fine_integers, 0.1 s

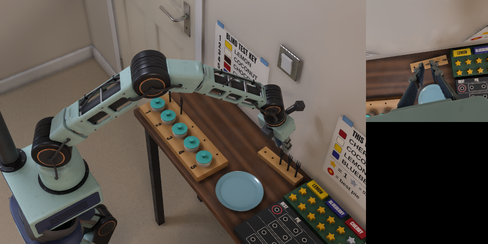R 665 -260 949, 34 3 -94, 10 -99 1, 20. Base. Camera -136 -929 2164, 36 57 -74, 83 -56 -2
66490,-26018,94890,-30781,-1614,-5479,2049,0,0,0

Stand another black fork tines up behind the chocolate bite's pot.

66477,-26012,93823,-30781,-1610,-5476,2048,3,0,0
